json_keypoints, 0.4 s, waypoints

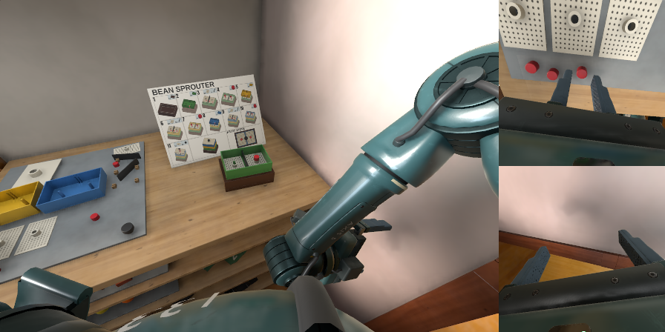R 352 -170 93, 48 -82 -33, 38 -15 91, 110. L 118 633 51, -1 0 -100, 52 -86 0, 31. Base. Camera 110 22 488, 72 19 -67, 26 -97 0
{"right": {"points": [295.2, -72.5, 132.2, 327.8, -161.0, 33.5, 376.9, -179.9, 152.3]}, "left": {"points": [119.3, 633.1, 170.7, 131.7, 610.7, 50.7, 105.2, 654.5, 50.7]}, "base": [0.0, 0.0, 0.000]}

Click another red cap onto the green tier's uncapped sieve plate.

{"left": {"points": [117.6, 631.4, 159.5, 130.1, 609.1, 39.5, 103.5, 652.9, 39.5]}, "base": [-0.1, 0.0, 0.000]}
